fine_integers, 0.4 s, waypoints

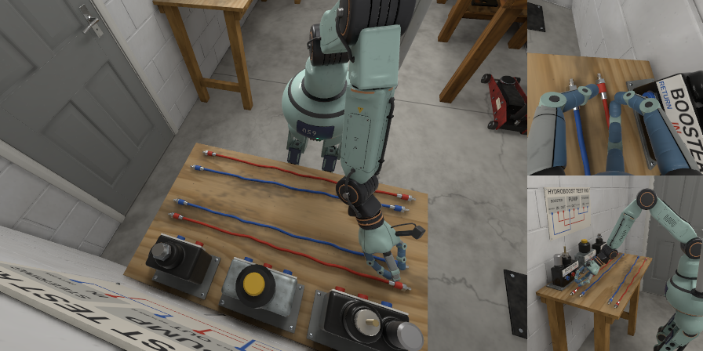R 572 286 947, 54 56 -63, 78 -61 14, 19, tips 0 -35 146, 7 3 147, -7 4 147. Base. Camera 740 57 1631, -45 -22 -86, -29 95 -8
57208,28630,94704,-23127,-12316,-11891,1871,0,-3537,14636,738,340,14665,-734,440,14704,0,0,0

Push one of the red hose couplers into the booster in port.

58400,28162,94704,-21323,-14229,-11225,1774,0,-3548,14634,675,383,14683,-666,427,14667,-2,-23,-4
